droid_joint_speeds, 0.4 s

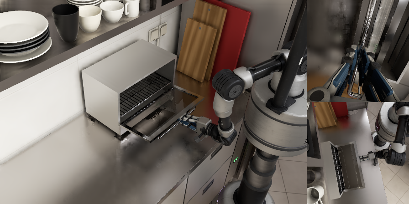R joints -76 91 108 -115 86 107, 347 316 75, 97 16 -20, 20 3 98, 11. Torso joints 337. Camera -501 1293 1259, 57 -51 -64, -64 -77 4

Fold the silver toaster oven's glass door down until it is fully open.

[0.00, 0.18, -0.22, 0.04, 0.08, -0.06, 0.94, 0.000]
